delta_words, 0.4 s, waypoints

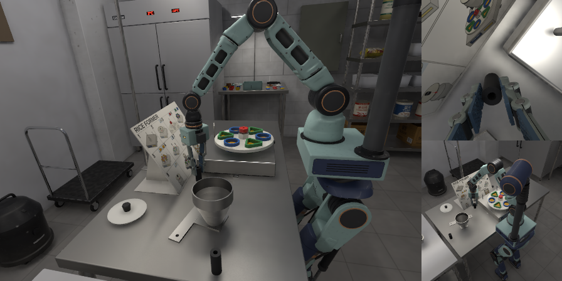R -77 446 790, 0 100 0, 78 0 63, 26. Base. Camera 502, -2 38 92, 100 6 0

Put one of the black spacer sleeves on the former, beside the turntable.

R up 11 tipaway 0 close 26 B500500500
